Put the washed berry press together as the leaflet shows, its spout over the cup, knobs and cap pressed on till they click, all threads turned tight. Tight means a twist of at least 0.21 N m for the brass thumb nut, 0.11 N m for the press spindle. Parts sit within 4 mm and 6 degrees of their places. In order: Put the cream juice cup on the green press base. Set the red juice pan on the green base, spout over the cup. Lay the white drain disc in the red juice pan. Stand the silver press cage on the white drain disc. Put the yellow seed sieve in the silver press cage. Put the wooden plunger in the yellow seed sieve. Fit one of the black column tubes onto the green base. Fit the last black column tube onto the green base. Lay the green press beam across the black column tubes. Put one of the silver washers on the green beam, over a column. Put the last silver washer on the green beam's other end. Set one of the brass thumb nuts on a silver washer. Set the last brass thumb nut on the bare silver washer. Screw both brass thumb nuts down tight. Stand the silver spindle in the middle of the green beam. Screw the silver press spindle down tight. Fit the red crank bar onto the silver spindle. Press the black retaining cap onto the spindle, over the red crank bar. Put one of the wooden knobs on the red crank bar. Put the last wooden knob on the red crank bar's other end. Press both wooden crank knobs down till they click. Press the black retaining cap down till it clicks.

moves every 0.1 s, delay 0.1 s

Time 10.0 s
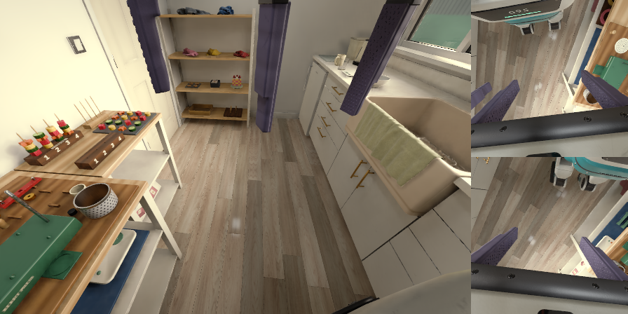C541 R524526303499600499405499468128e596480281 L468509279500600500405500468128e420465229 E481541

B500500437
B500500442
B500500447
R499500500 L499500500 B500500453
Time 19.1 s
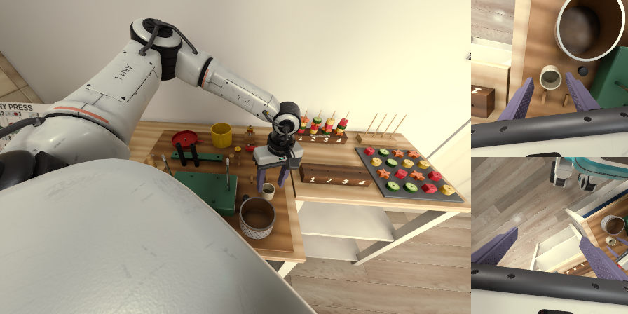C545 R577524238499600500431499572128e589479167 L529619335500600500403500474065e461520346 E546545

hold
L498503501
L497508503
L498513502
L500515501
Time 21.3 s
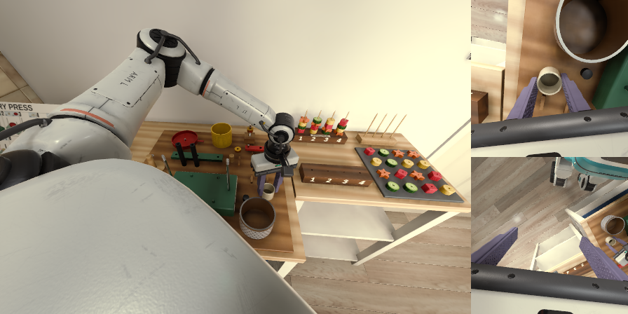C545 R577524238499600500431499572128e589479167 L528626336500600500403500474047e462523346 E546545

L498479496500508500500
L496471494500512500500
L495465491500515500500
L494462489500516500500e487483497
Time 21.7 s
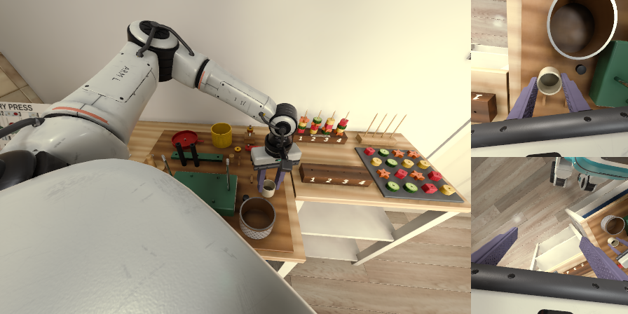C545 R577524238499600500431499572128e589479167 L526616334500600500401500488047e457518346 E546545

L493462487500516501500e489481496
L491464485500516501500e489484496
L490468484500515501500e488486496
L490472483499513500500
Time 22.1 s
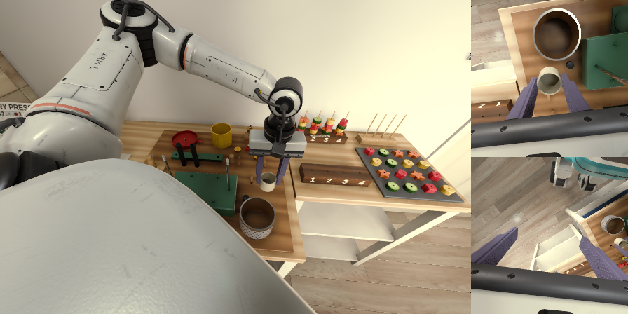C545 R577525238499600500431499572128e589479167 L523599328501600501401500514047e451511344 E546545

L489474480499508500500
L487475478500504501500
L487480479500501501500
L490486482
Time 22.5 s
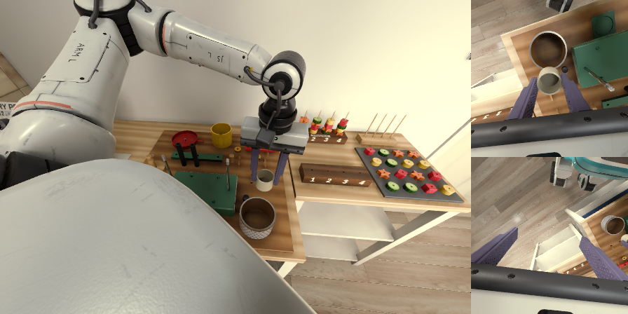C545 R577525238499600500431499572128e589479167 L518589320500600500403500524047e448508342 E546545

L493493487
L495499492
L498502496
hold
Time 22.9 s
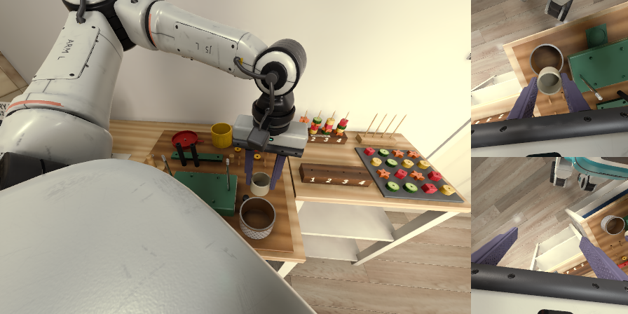C545 R577525239499600500431499572128e589479167 L515585314500600500403500524047e446507342 E546545

hold
L500500500
B500500501
B500500508
B500500522
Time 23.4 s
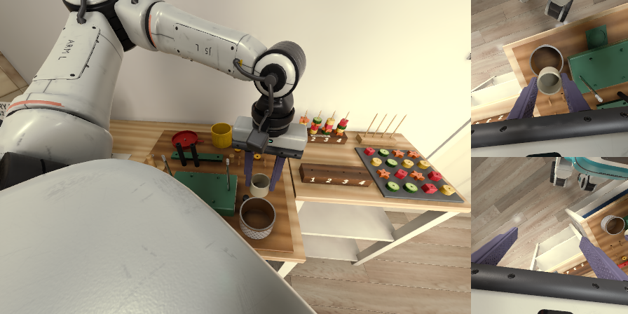C545 R577525239499600500431499572128e589479168 L515586314500600500403500524047e445507342 E546545

B500500537
R499500501 L499500501 B500500550
B500500560
R500500501 L499500500 B500500566
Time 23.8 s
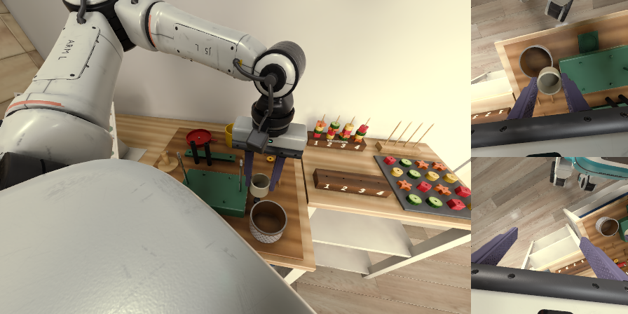C545 R577525239499600500431499572128e590479170 L514586314500600500403500524047e442507341 E546545

B500500568
B500500567
B500500563
B500500555
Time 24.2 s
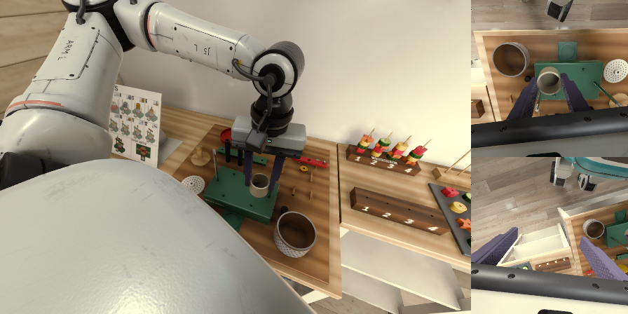C545 R577525239499600500431500572128e590479170 L514586314500600500403500524047e443507341 E546545

B500500543
B500500529
R500500499 B500500513
L501499499
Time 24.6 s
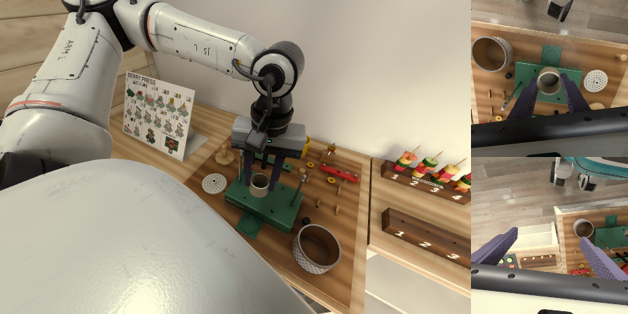C545 R577525239499600500431500572128e589478168 L514586314500600500403500524047e445507342 E546545

hold
L501500500
R500500500
hold
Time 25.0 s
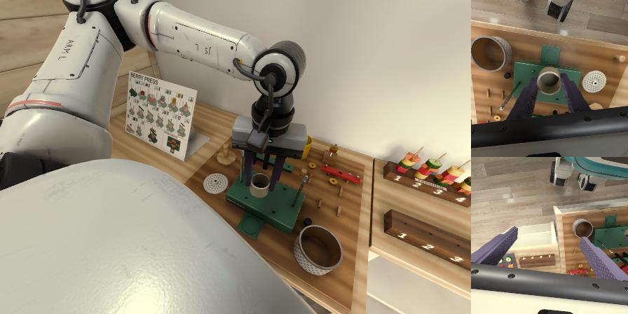C545 R577525239499600500431499572128e589479168 L515586314500600500403500524047e446507342 E546545

hold
L499505499500501500500
L499511497500502500500
L498521495500503500500
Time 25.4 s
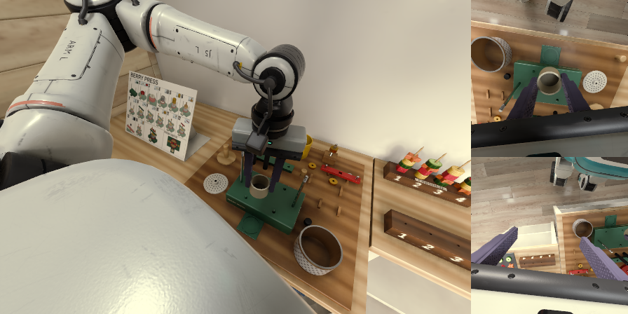C545 R577525239499600500431499572128e589479167 L514588313500600500403500525047e447508342 E546545

L496531493500504500500
L495536492500505500500
L495536492500506500500e509512504
L497531493500505499500e508509503
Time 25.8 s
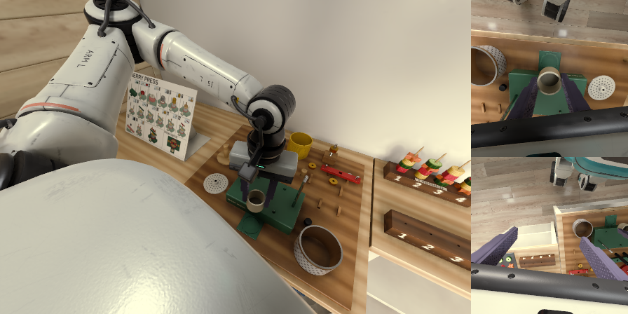C545 R577524239499600500431499572128e589479167 L512603310499600500405499533047e450513344 E546545

L497524494500503499500
L498516496500502500500
L499510498
L500504500500501500500
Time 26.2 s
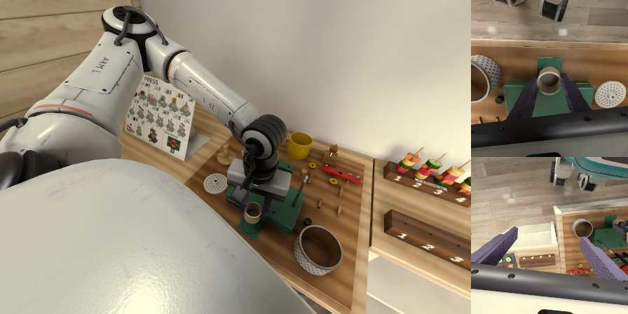C545 R577525239499600500431499572128e589479167 L512611308500600500407500536047e452516345 E546545

hold
hold
L500506500
L501513500
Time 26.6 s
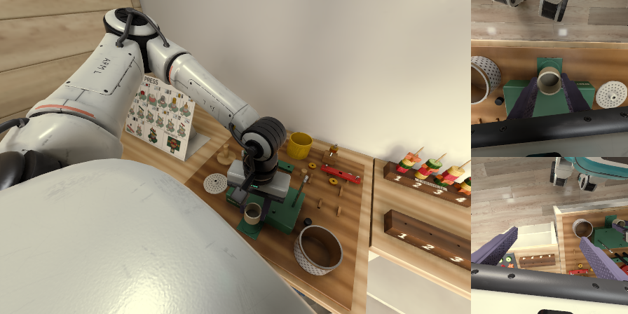C545 R577525239499600500431499572128e589479168 L512613308500600500407500537047e453517345 E546545

L500520500
L500523500
L500519500
L500511500
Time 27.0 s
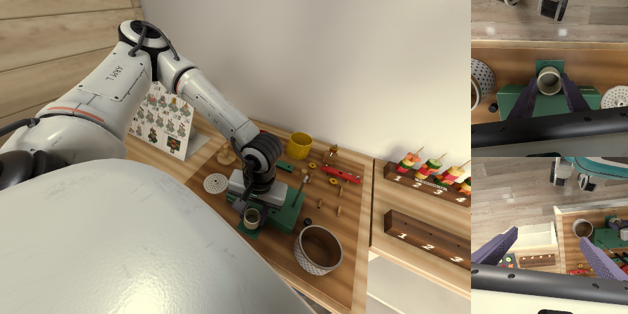C545 R577525239499600500431499572128e589479167 L512622308500600500407500537047e456522346 E546545

L500505500
hold
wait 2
L500501499
L499502499
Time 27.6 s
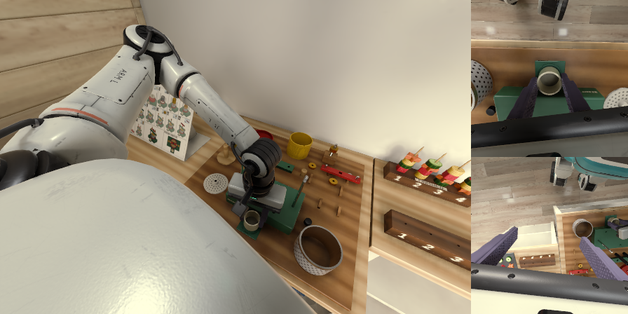C545 R577525239499600500431499572128e589479167 L512623308500600500407500537047e456522346 E546545

L499503500e498506501
L500504500e496510502
L500504501e498508501
L500503500
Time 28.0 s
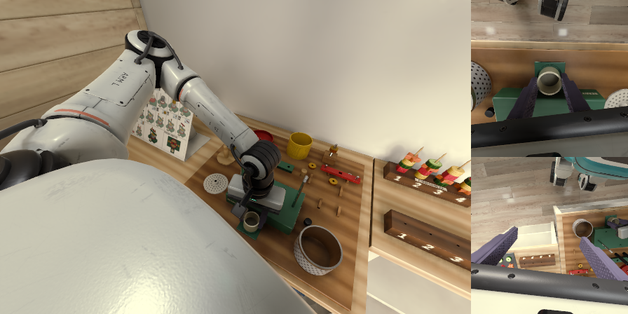C545 R577525239499600500431499572128e589479167 L512625308500600500407500537047e456526347 E546545

L500502500
hold
hold
L500500500500500500511
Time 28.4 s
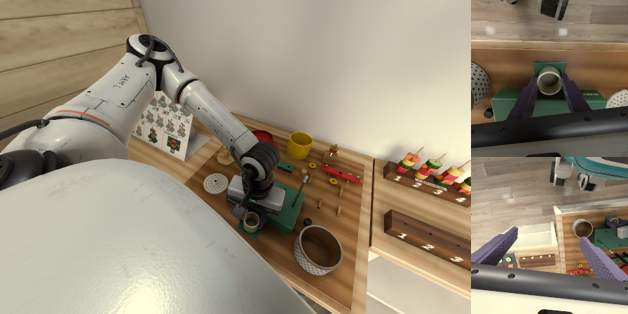C545 R577525239499600500431499572128e589479167 L512626308500600500407500537047e456526347 E546545

hold
hold
hold
L500499500500499500500
L500494500499497500500
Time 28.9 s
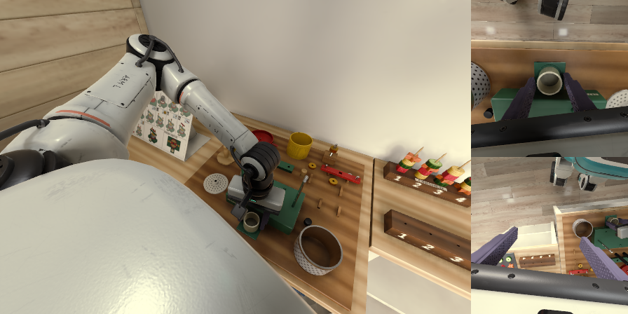C545 R577525239499600500431499572128e589479167 L512625308500600500407500536058e456526347 E546545

L500486502499494500500
L500472506499487500500
L501460508498480501462
L501454510497477501500
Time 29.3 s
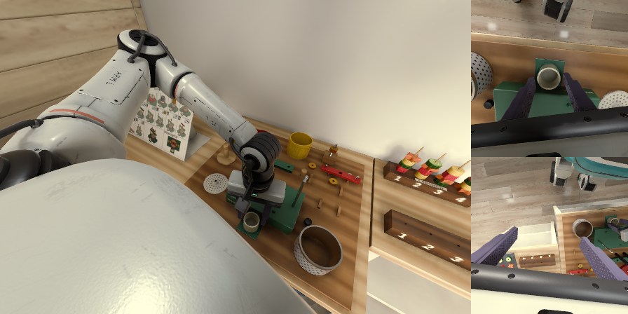C545 R577525239499600500431499572128e589479167 L512616310500600498402500522058e450522346 E546545

L500451512496475501500e477482494
L500450513496474500500e477483493
L501451515497474500500e480488494
L502454521497475500500e482490494
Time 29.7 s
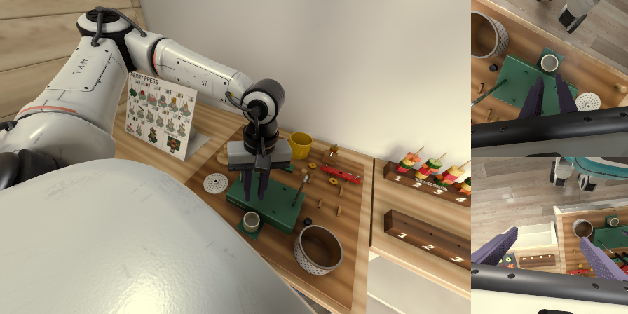C545 R577524239499600500431499572128e589479168 L512594315502600493402501483020e439515343 E546545

L502457528497475499500e484490493
L502462535497474499500e486495495
L503469540497474499500e490498497
L503476545497475498500e494500498
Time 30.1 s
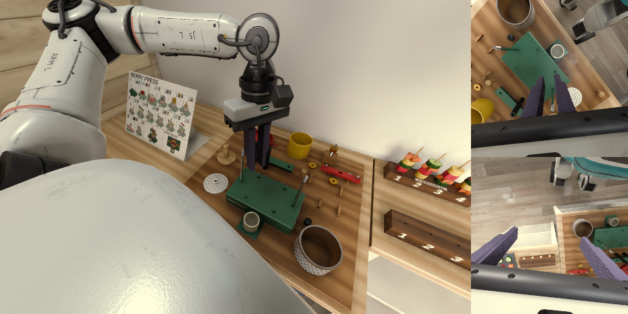C545 R577525239499600500431499572128e589479168 L513576329507599489416500446020e433512341 E546545

L503482549498475498500e496498498
L503487551499474498500e499498499
L503492552499474498500
L503497553499475497500
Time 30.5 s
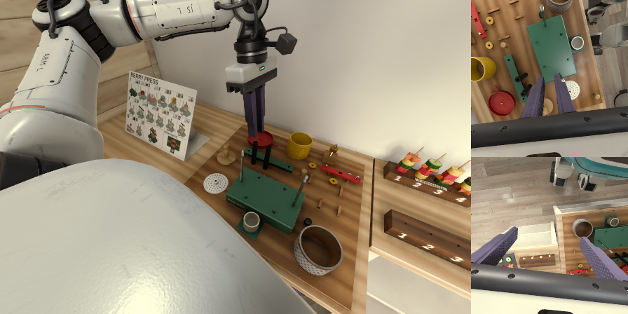C545 R577525239499600500431499572128e589479168 L514568350515598489444500417020e432512341 E546545

L503502554500475497500
L504508554500474497500
L504514552500474497500
L503520550501475497500
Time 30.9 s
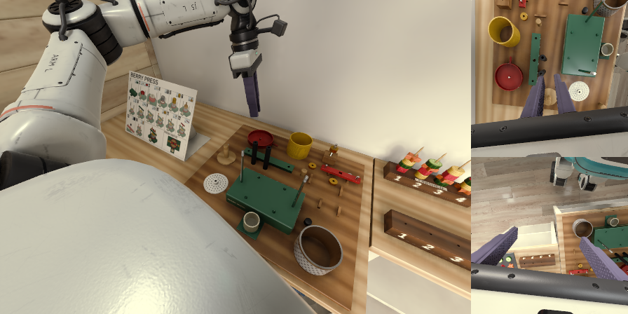C545 R577525239499600500431499572128e589479167 L516569374522597494480499402020e436514342 E546545

L503525548502475497500
L503531545502474497500
L503537541502474497500e510509504
L502541537502474497500e510510504
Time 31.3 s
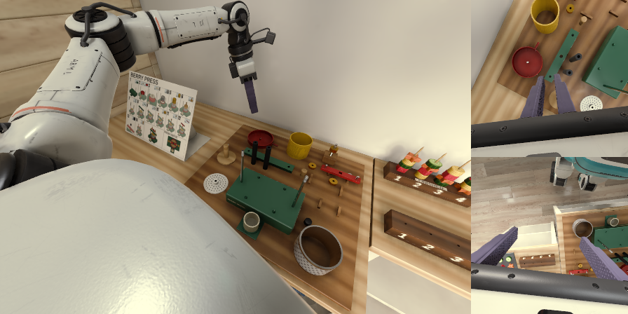C545 R577525239499600500431499572128e589479167 L516581395527596505520499402020e441518344 E546545

L502543533502475497500e510514504
L502545531503475497500e511515504
L501547529503474497500e514515504
L501546528503475497500
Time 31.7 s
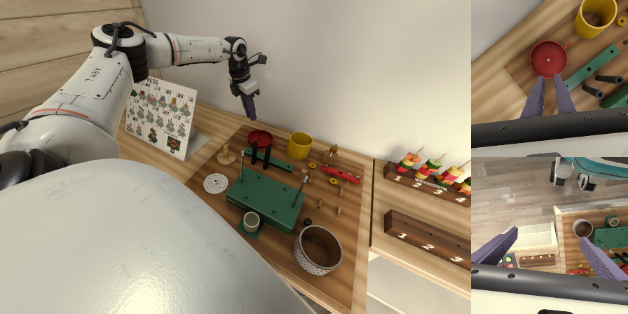C545 R577525239499600500431499572128e589479167 L517600409526595517557499418020e447524346 E546545

L501544526503477498500
L501537521503480498500
L501530516503484499500
L501521510502489499500
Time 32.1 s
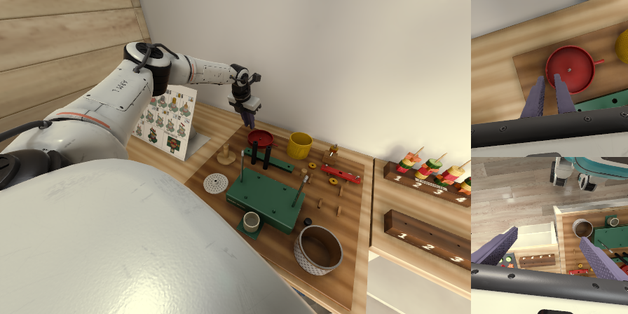C545 R577524239499600500431499572128e589479167 L517617420522593529581499441020e456532347 E546545

L501513505502494499500
L500506502501497500500
L501502500
hold
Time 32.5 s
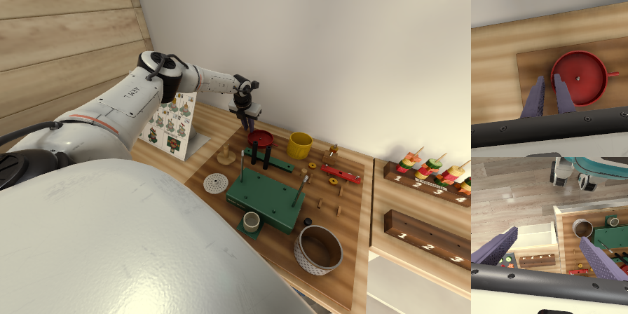C545 R577524239499600500431499572128e589479168 L517622422519593532586500449020e458534347 E546545

hold
L500503499
L501507497
L500512497
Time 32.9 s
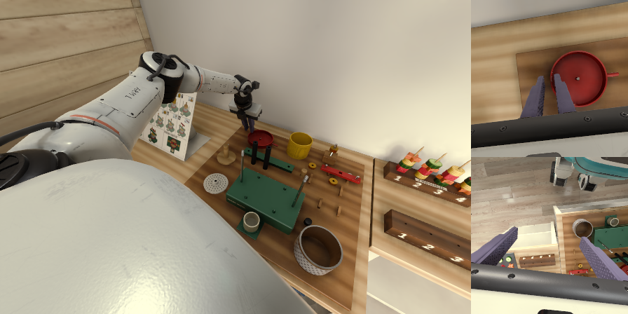C545 R577524239499600500431499572128e589479168 L517623422519593532586500448020e458534347 E546545

L500514499
L500512500
L501508500
hold
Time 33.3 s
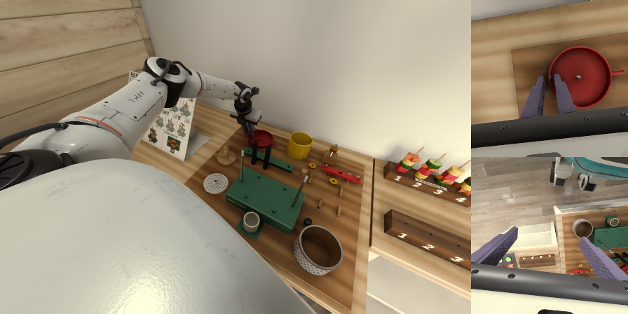C545 R577524239499600500431499572128e589479167 L517628421519593532586500448020e459537347 E546545

hold
L500500500500501500495
hold
L499500500500500500495
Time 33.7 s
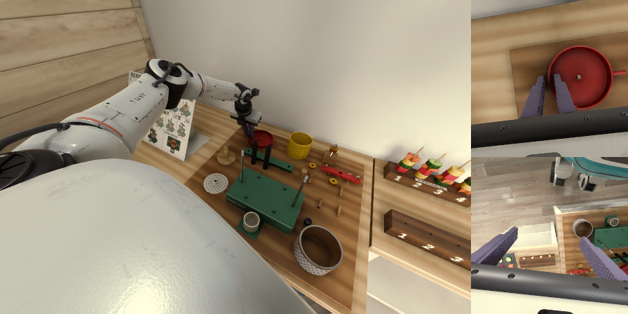C545 R577524239499600500431499572128e589479168 L517629421520593532585500448020e459537347 E546545

hold
L500499500500500500495
L500500500500500500495
hold
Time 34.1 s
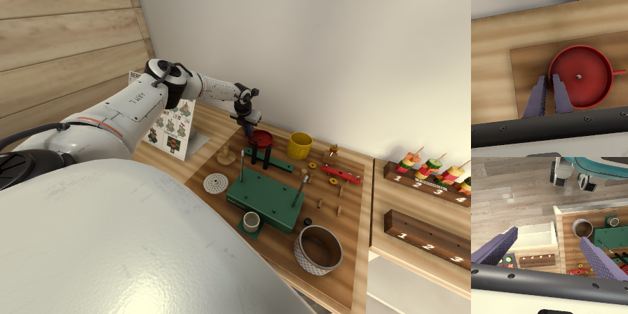C545 R577524239499600500431499572128e589479168 L517629421520593532585500448013e459537347 E546545

L500500500500500500497
hold
L500500500500500500497
hold
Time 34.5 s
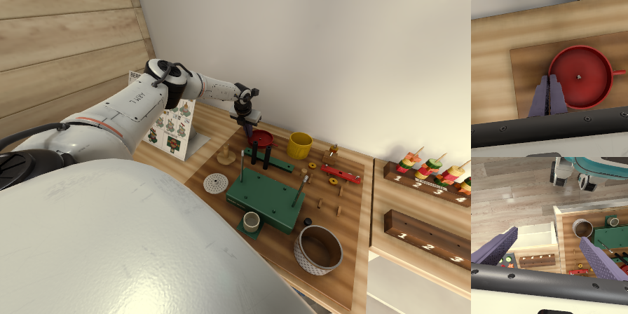C545 R577524239499600500431499572128e589479168 L517629421520593532585500448004e459537347 E546545

hold
L500500500500500500504
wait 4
L501494499500502500500
L501486497500505500500
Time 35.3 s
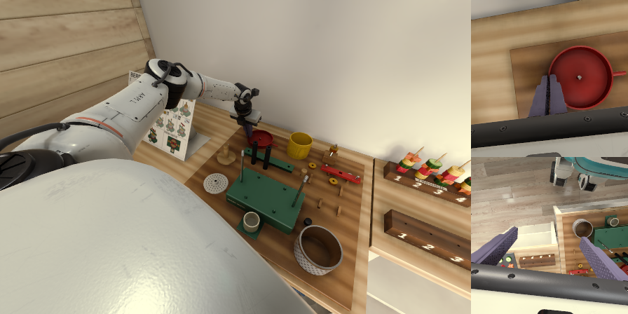C545 R577524239499600500431499572128e589479167 L517629421519593532585500448004e459537347 E546545

L503474491500509499500
L504464486500513499500
L505458482500517499500
L505457480499518500500e479479497
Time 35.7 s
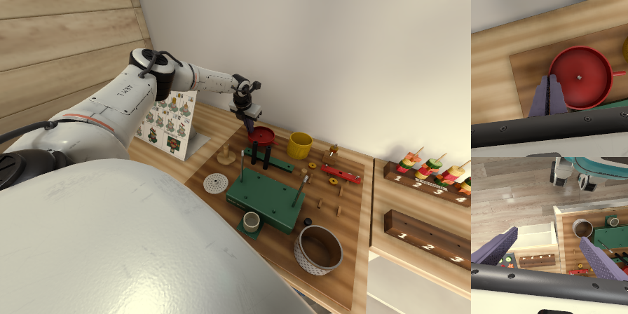C545 R577524239499600500431499572128e589479167 L518616417525593529575500434004e449529347 E546545

L504456480499518500500
L505456479499518500500
L505458476499519500500
L506460473500519500500
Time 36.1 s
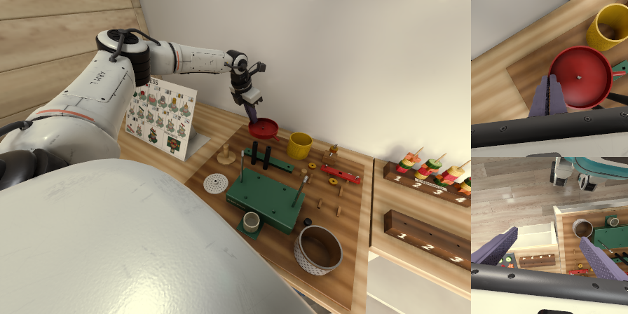C545 R577525239499600500431499572128e589479167 L520599409531593522557500418004e443523346 E546545

L507463469500518499500
L508467465499518500500
L508473461499519500500
L509480457499519500500e491493496
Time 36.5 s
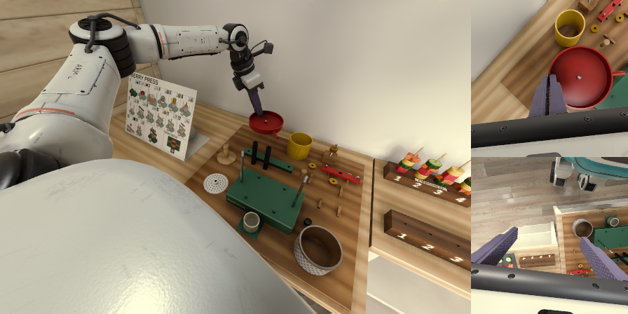C545 R577525239499600500431499572128e589479167 L524581393536593511527501404004e436518344 E546545

L509486454499518500500e492493496
L509492452499518500500
L509498451499518500500
L509502452499518500500
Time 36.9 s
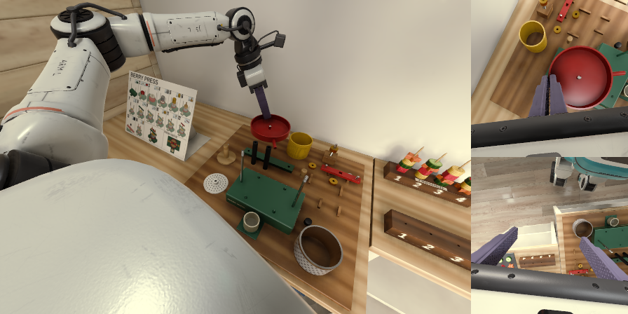C545 R577524239499600500431499572128e589479168 L527576372537593500499501400004e433517342 E546545

L508505452499519500500
L508508453499519500500
L508515456499518500500
L507522462499517500500e506501502
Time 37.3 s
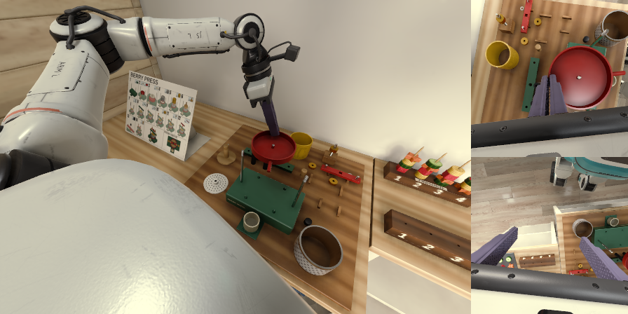C545 R577524239499600500431499572128e589479168 L531579351536593490470501404004e434518343 E546545

L503528476499516500500
L500533490499514500500
L500541498499508500500
L500544501
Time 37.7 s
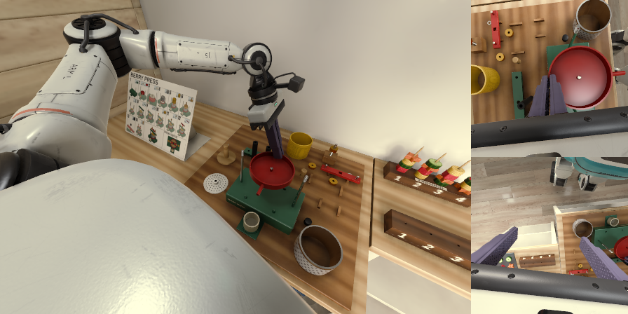C545 R577524239499600500431499572128e589479168 L532593342532593481450500414004e437522344 E546545

L500539500
L500532500
L499522500
L499513500
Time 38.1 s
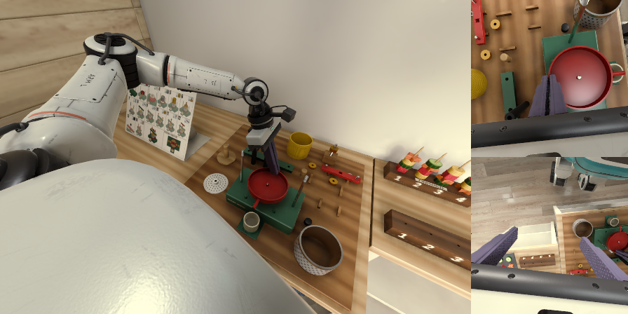C545 R577524239499600500431499572128e589479167 L532610342532593481449500414004e439527345 E546545

hold
L500501500
hold
hold
hold
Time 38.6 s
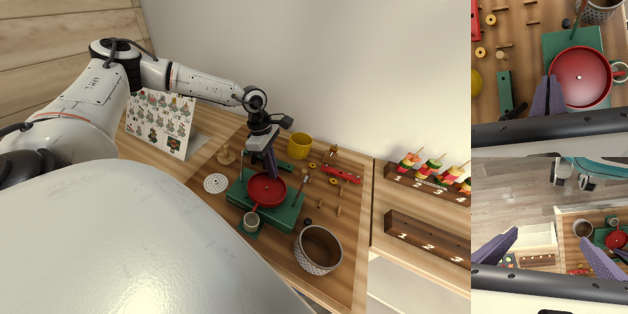C545 R577524239499600500431499572128e589479167 L532612342532593481449500414004e439527346 E546545

L500501500
L500503500499499500500e501497500
L500505500
L500505500
L500505499
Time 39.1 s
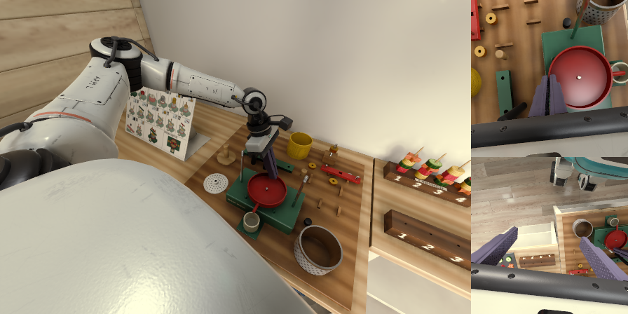C545 R577525239499600500431499572128e589479167 L533614342533593481450500413004e440527346 E546545

L500504500
L500504500500499500500
L500504500
L500503499
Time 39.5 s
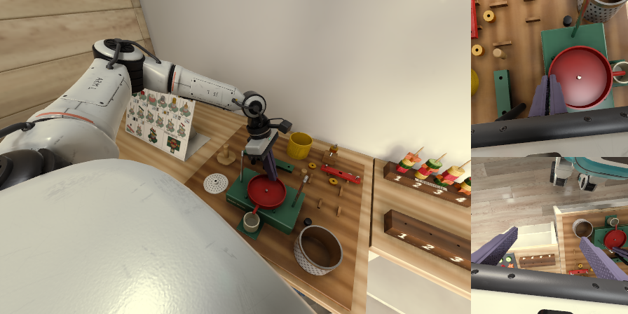C545 R577525239499600500431499572128e589479167 L533616342533593481451500413004e440528346 E546545

L500501500
hold
hold
L500500500500500500511
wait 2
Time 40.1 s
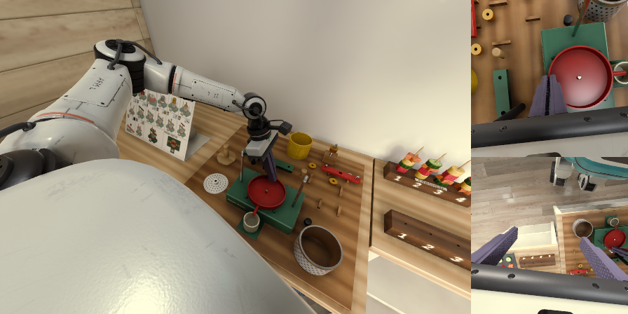C545 R577525239499600500431499572128e589479168 L533617342532593482451500413004e441528346 E546545

hold
hold
hold
L499497500
L499491500
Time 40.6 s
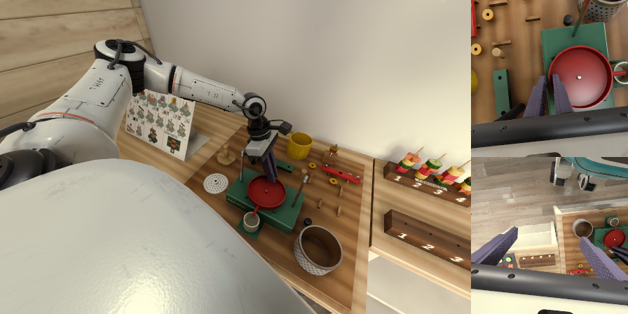C545 R577525239499600500431499572128e589479167 L533616342532593482451500413015e440528346 E546545

L498479500
L496466500
L493457501500498501522
L492452501501495502500
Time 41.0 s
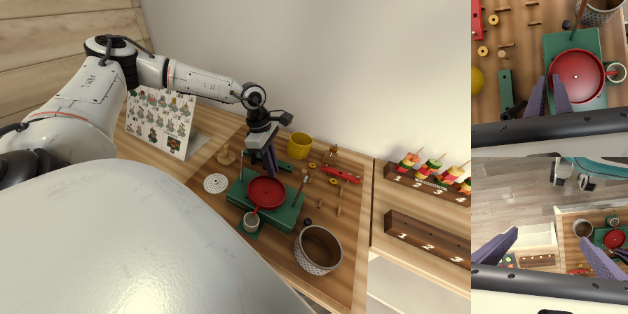C545 R577525239499600500431499572128e589479167 L531605342533593482451500413015e436524344 E546545

L488452502502492504500e488483494
L482454503502489505500e487484493
L472460504501488506500e480488491
L462469505501487506500
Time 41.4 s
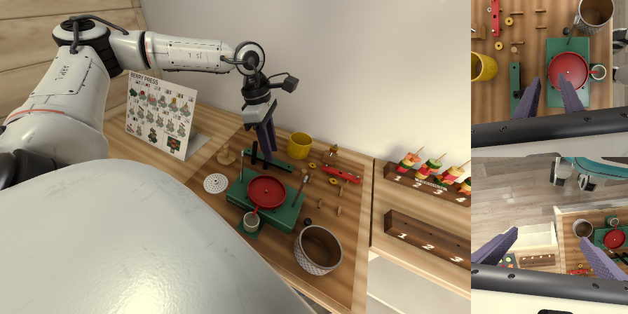C545 R577525239499600500431499572128e589479168 L524584344529595489464500407037e428518341 E546545

L454481506501487506500
L450493506501487506500
L449506506501487507500
L451518506501487507500
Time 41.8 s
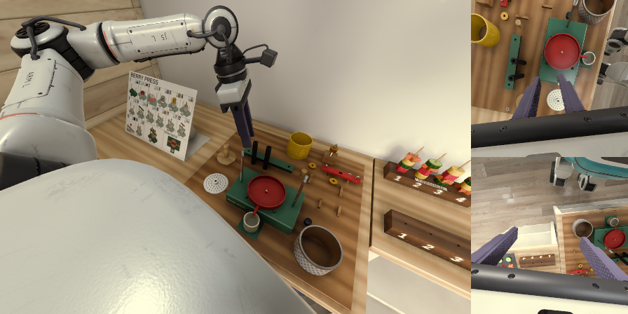C545 R577525239499600500431499572128e589479168 L504577346523597496484500401037e413524335 E546545

L459530505500487507500
L468540504500487507500
L477547502500488507500
L484550501499488506500
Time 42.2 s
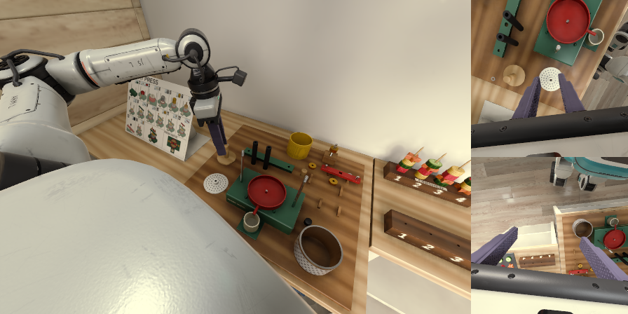C545 R577524239499600500431499572128e589479167 L487591348514599501504500400037e405533330 E546545

L489550501499487506500
L492548501499487506500
L493543500500489505500
L494535500500491504500
